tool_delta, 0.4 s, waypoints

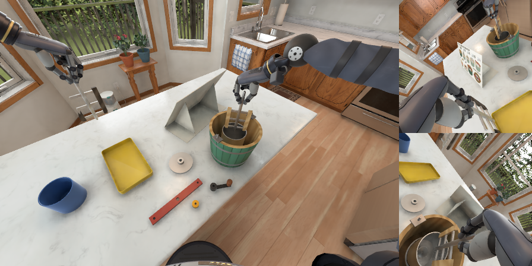R 162 329 462, 3 99 10, -84 -3 54, 2, tips 15 37 124, 24 53 125, 7 55 126, -10 43 56, -22 42 51. L -411 237 451, 0 100 0, -77 0 -63, 1, tips 16 -37 124, 24 -51 126, 7 -56 125, -10 -43 56, -22 -42 51. Base. Head -2 48. Camera 664, 0 74 67, 100 0 0

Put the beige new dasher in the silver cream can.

R502499517500500500498t500513496i499495498m499491496r500500500l500500500 L500500500500500500499t499486495i499503499m499512493r500501500l500500500
